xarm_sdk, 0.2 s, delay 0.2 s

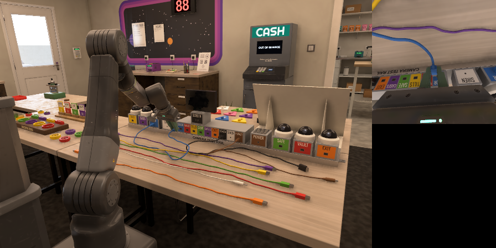R 652 147 71, 50 -3 -87, 4 100 -1, 14. Base. Camera -304 -561 453, 80 53 -29, 55 -84 -3
arm.set_servo_cartesian([652.3, 147.4, 71.4, -179.4, 29.8, 177.8])
arm.set_gripper_position(106)
base.move(0.0, 0.0, 0.0)

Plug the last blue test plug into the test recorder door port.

arm.set_servo_cartesian([679.1, 155.5, 54.8, -179.4, 29.7, 179.8])
arm.set_gripper_position(0)
base.move(-0.1, 0.0, 0.0)
